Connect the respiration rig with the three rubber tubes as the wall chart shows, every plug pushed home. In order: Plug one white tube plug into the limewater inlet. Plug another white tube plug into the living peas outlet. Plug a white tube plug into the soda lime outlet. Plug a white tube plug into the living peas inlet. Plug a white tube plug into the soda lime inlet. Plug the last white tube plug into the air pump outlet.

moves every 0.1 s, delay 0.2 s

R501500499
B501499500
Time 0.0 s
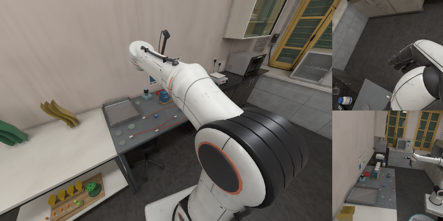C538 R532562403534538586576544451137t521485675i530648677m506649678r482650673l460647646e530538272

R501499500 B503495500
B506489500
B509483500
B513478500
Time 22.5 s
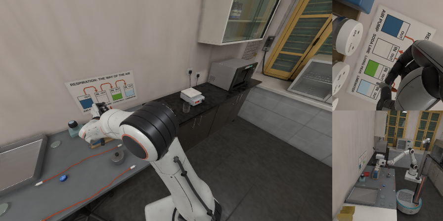C538 R412624405536527589408497538000t527552654i526578656m509564589r486561579l469560572e496548290

Rr500501499
R501498499m500499500
R501498498
hold
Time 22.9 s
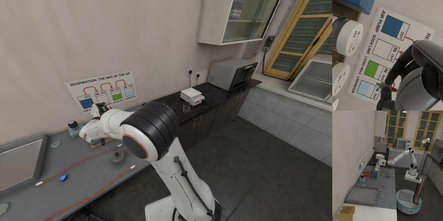C538 R412624405536527589408497538000t526551654i526579657m509565588r486562579l469560572e496548290

hold
hold
hold
hold
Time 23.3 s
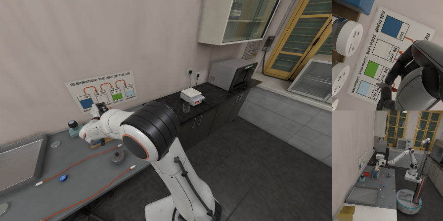C538 R412624404536527589408497538000t526551654i526579657m509564588r486562579l469560571e496548290

hold
hold
hold
hold
hold
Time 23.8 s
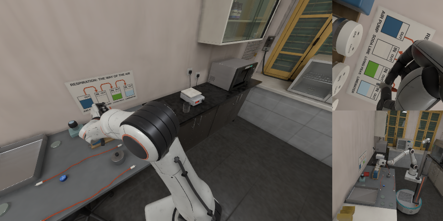C538 R411624404536527589408497538000t526551654i526579657m509564588r486562579l469560571e496548290

hold
hold
R502507504496499501500
R504516508491499502500
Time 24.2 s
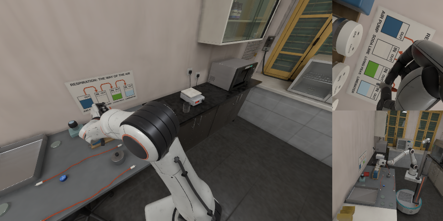C538 R411624404536527589408497538000t526551654i526579657m509564588r486562579l469560571e496548290

R505522511489499502500t500510495i502491495m500500501r499500501
R504523510489499502500t500512494i502489493
R503522507492499502500t501514493i503487492
R503518504t501516492i503485491
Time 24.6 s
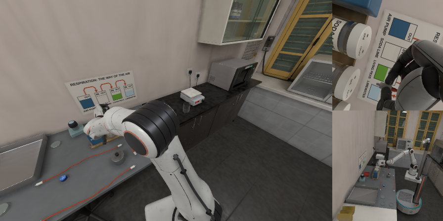C538 R412634408534541585407500537000t526551654i526579657m509564589r485562579l469560572e496549293

R503514501t501515492i503486492r500500499
R502511501499500500500t500511495i502490495m500501499
hold
Rt500508496i501492496
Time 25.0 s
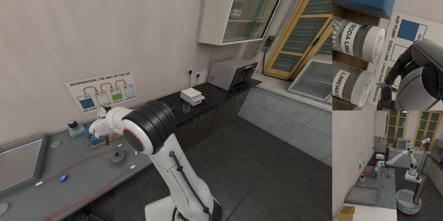C538 R413641410533544583407500537000t526551654i526578656m509564589r485561579l469560572e494551295

Rm500499500
R502499499
hold
hold
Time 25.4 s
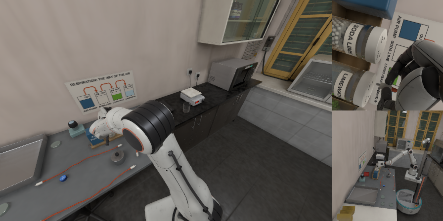C538 R413641410533544583407500537000t525551654i526579657m509564588r485561579l469560572e494551295

hold
hold
hold
R501501499501500501500
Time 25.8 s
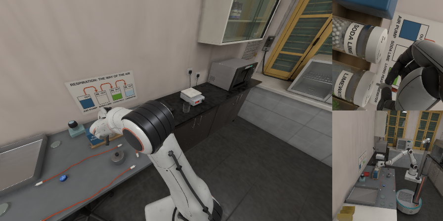C538 R413641410533544583407500537000t525551654i526579657m509564588r485561579l469560572e494551295

R501504499502501502500
R501505499502501501500
R502504500t501511495i502490494m500500501
R502504499t501510495i502490495
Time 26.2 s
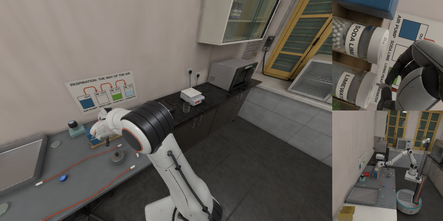C538 R413643410533543584407498538000t525551654i526579657m509564588r485561579l469560572e494551296

R501503499t500509496i501492496
R501503499
R501503500t501511495i502490495
R502503500t502513494i503488493
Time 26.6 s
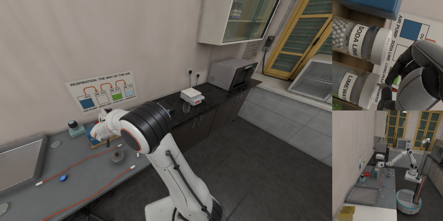C538 R413644410533543584407498538000t524551654i526578656m509564589r485561579l469560572e492552296

Rt503515493i503486492
Rt503517492i503484491
Rt503519490i503482489
Rt503520489i503481488
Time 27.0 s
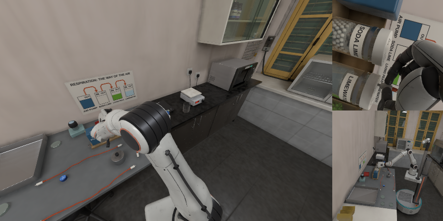C538 R413645410533543584407498538000t525551654i528579657m509564589r485561579l469560572e492552297

hold
hold
R501502500
R501503500
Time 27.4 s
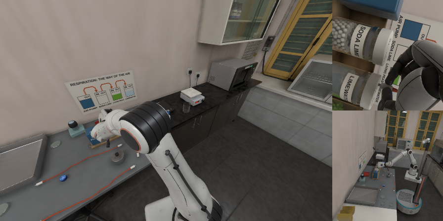C538 R413645410533543584407498538000t524552654i526578656m509564589r485561579l469560572e492552297

R501504500
hold
R502504500
hold
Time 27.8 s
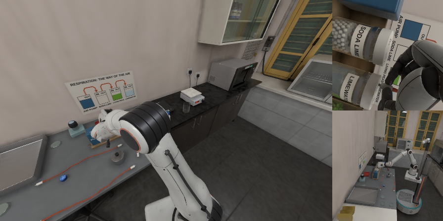C538 R413645410533543584407498538000t524551654i526578656m509564589r485561579l469560572e492552297

hold
hold
R502506499
R503508499
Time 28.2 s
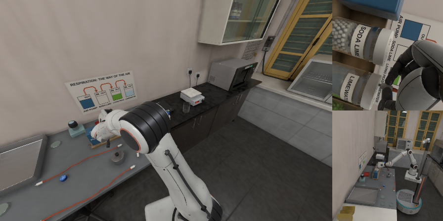C538 R413645410533543584407498538000t524552654i526579656m509564589r485561579l469560572e492552297

hold
R503507500
hold
hold
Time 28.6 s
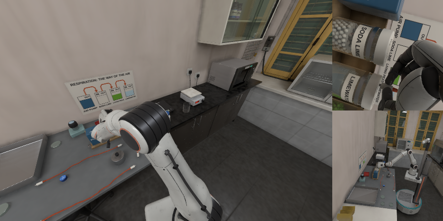C538 R413645410533542584407498538000t524552654i526579657m509564589r485561579l469560572e492552297

R504509500
R504511500
hold
hold
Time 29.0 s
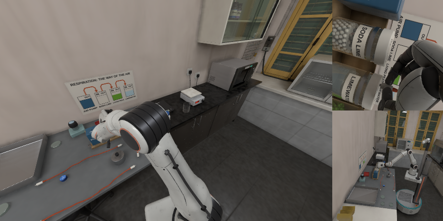C538 R413646410533543584407498538000t524552654i526579656m509564589r485561579l469560572e492553297

hold
R502505500
R501502499
R501500499
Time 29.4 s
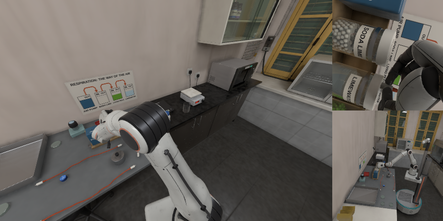C538 R413646410533542584407498538000t524552654i526579656m509564589r485561579l469560572e492553297

R501498499
hold
R502497500t504518491i503483490
R502499499t504514493i503487493m500501499
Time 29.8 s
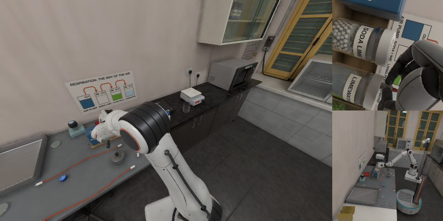C538 R413646410533543584407498538000t524552654i526578656m509564589r485561579l469560572e492552297

R502502499t502509496i500490495m500501498r500501498l500501499
R502505498t501510494i496488492m500500499r500501499
Rt503512494i500487492l501500500
Rt504515493i503486492r500500501l501499501
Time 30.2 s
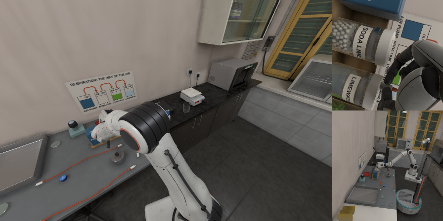C538 R413646410533543584407498538000t524551654i526578657m509565588r486562578l468560571e492553297

Rt504517492i503485491m500500501
Rt505519490i504483489
Rt505520490i504482489
Rt505522489i504480488
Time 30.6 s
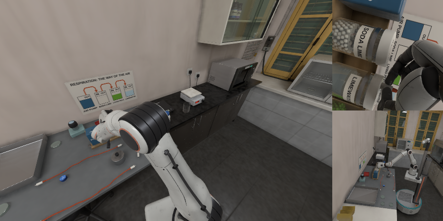C538 R413646410533543584407498538000t524551654i526578656m509564588r486562579l468560571e492553297

hold
hold
hold
hold
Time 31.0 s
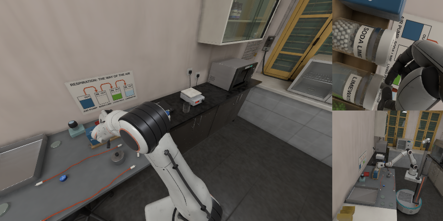C538 R413646410533543584407498538000t525552654i527579657m509564589r486562579l468560572e492553297

hold
hold
hold
Rt503513494i502487493
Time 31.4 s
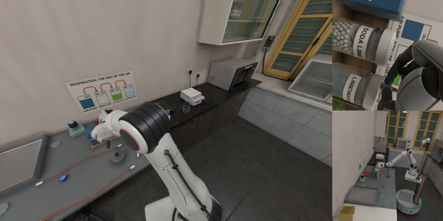C538 R413646410533543584407498538000t525552654i527579657m509564589r486562579l468560572e492553297

R501500499t500502499i500498499
Rt500499500i500501500
R501499497t500498500i499502500
R496496487500499501500t501498500i500502500
R490490475501498501500t500497500i500503500
R482484468505494503500t500493500i499508500m500498505r500499502l500499502
R478481469508490504500t499492500i498510499m500499508r500497508l501497507
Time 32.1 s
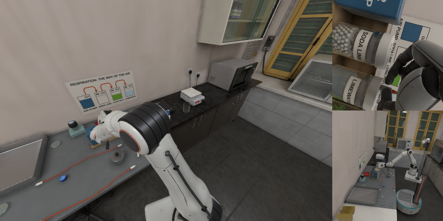C538 R410645404532543585407497536003t525549654i527581657m509564589r486562579l468560572e492551294

R484483467508486505500t500495500m500499508r500498505l501498505
R494487464507484505500m500500509r500497508l501498508
R506492458505483504500m500499508r500500505
R515497453503482503500m500499507r500501505l501499506
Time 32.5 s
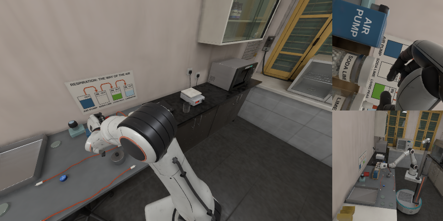C538 R403638392515535592403489520014t524542654i525591656m509563597r486559585l469557577e495548289

R522499451501482504500r500500503
R523500452499482504500r500498504
R522501453498482504500r500499502
R518502457497483504500r500499502
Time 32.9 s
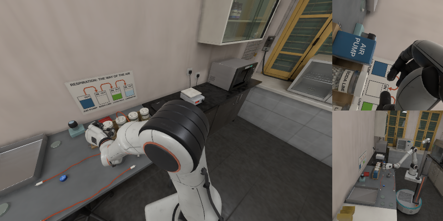C538 R408636369484531594402482489014t525542654i525591656m509561605r486558592l470556584e513541280

R508502467495483504500
R499503480493483504500
R505507497491485502500
R518511509489488501500
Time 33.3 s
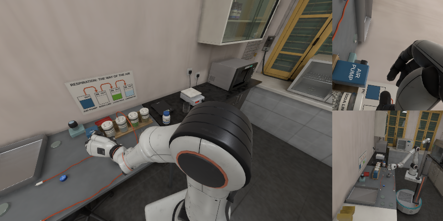C538 R410637355461534586408475469013t525542654i525591656m509561605r486557594l470556584e521539276

R532514518488492500500
R540516524488496498500
R545516526489499497500
R546515525489501497500
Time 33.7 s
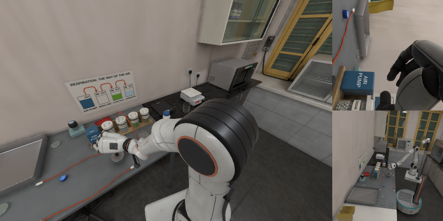C538 R418643357448546572415468459013t525542654i525591656m509561605r486557594l470556584e523539278

R548514520489502496500
R550514517490503495500
R550514511489503494500
R550516506488502494500
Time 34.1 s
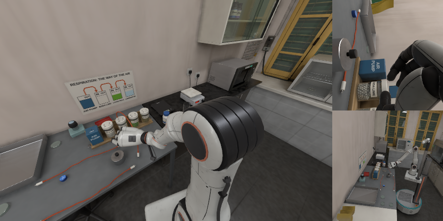C538 R438650366450558564413465464013t525542654i525591656m509561605r486557594l470556584e525539281

R545518495487500492500
R538521484485498491500
R524521476486495491500
R511521472488492492500
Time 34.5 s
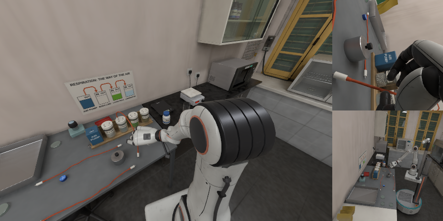C538 R458658365455573552411467469013t525542654i525591656m509561605r486557594l470556584e529539282

R502518480490492492500
R497515491492493493500
R496511500494494495500
R497508502496495497500
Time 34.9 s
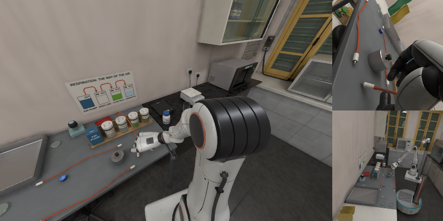C538 R462668354459585533411471464013t525542654i525591656m509561605r486557594l470556584e528539286

R499504502
hold
hold
R497505497501499500500
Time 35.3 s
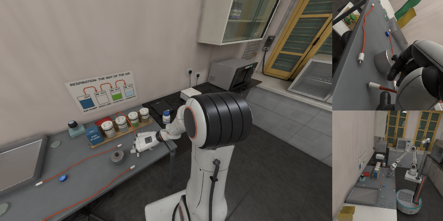C538 R461670355460587528412472461013t525542654i525591656m509561605r486557594l470556584e527540290

R493512495501497500500
R491516494501496500500
R491516496501497501500
R491513500501498501500
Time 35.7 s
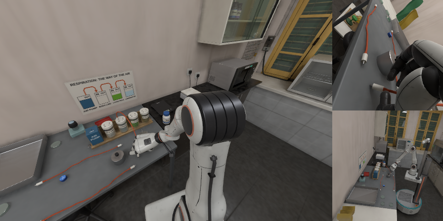C538 R459674353460587528413473458013t525542654i525591656m509561605r486557594l470556584e526541293

R493511503
R495507504
R497505503
R499502502
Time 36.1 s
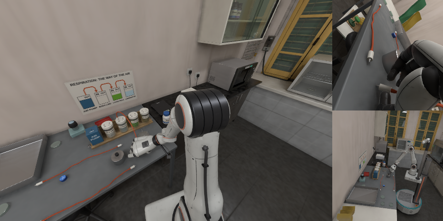C538 R455680354458587527415473456013t525542654i525591656m509561605r486557594l470556584e523544300

hold
hold
hold
R501499500t500505500i500496500
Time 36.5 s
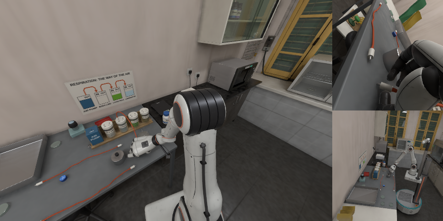C538 R455680354458587527415473456013t525542654i525591656m509561605r486557594l470556584e523545302

R501499501
Ri500496500
Rt500502500i501495500
hold
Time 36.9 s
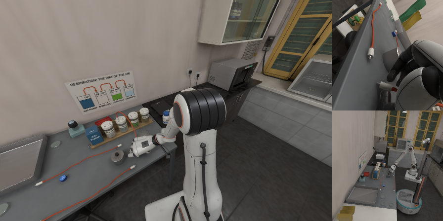C538 R455680355458587527415473456007t525547654i525588656m509561605r486557594l470556584e523545302

Rt500502500i501495500
Rt500503500i500495500
Ri500495500
Rt500499500i500499500
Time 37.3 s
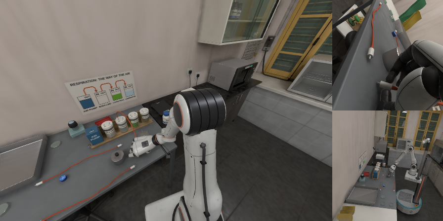C538 R455680355458587527415473456002t525548655i526582657m509561605r486557594l470556584e523545302

Rt500506497i501494496m500500498r500500498l501500499
Rt502514493i503487492m500500495r500500496l501500496
Rt503520490i504481489r500500496
Rt503520491i504481490m500500495r500500496l501501496
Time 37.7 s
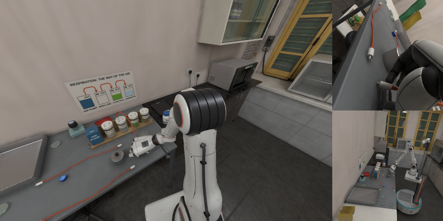C538 R455680355458587527415473456000t525550654i526580655m509562603r486557592l470556583e523545302

Rm500500495r500500496l501501496
Rr500500496
Rm500500496r500501496l500501497
R501498500501500500500m500500496r500501496l500501497
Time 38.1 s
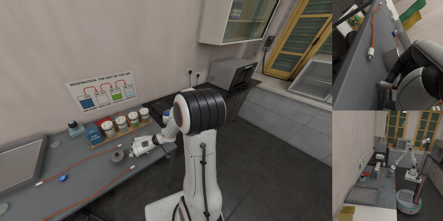C538 R455680355458587527415473456000t525551653i526579656m509562597r486557587l470557578e523545302

R501488501505502501500
R500476503509505502500m500501496r499501496l500501497
R498467508513507503500
R497463514516508503500
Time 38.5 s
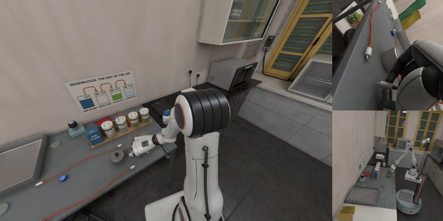C538 R455675356458584535413475457000t525551654i526579656m510562592r486558583l470558574e524542295

R495461520517509503500i504481489m500501498r500502498l500501499
R494462525516509504500
R494461529516509504500
R493460531516509503500r499502499
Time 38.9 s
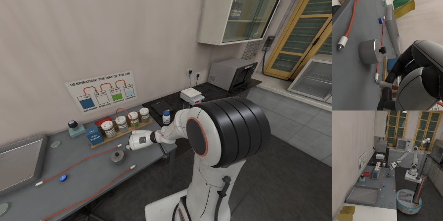C538 R452658366461571559409480463000t525551654i526579656m510563589r486559580l469559572e528538279

R493461533515509502500
R492462535514510502500
R492466538512510502500
R491471541511510501500
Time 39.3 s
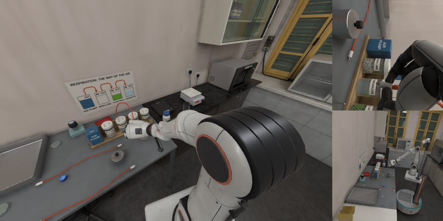C538 R450643380467557576406484471000t525551654i526579656m510564589r485561579l469560572e530538273

R489476546509510501500
R488480549507510500500
R489486548506509499500
R490491546505509499500
